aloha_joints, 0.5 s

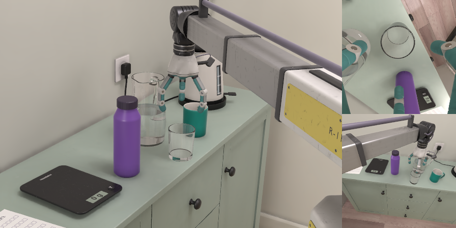R joints 79 237 237 0 -90 -161, 218 -898 171, 0 0 -100, 15 99 0, 104, tips 0 -60 147, 52 30 147, -52 30 147. Torso joints 737. Camera 457 594 730, -13 -92 -37, -99 12 3
[1.384, 0.237, 0.237, -0.005, -1.571, -2.808, 0.73, 0.000, -0.060, 0.147, 0.052, 0.030, 0.147, -0.052, 0.030, 0.147, 0.737]

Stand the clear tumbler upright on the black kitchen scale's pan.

[1.384, 0.237, 0.237, -0.006, -1.571, -2.808, 0.73, 0.000, -0.061, 0.146, 0.052, 0.030, 0.146, -0.052, 0.030, 0.146, 0.696]
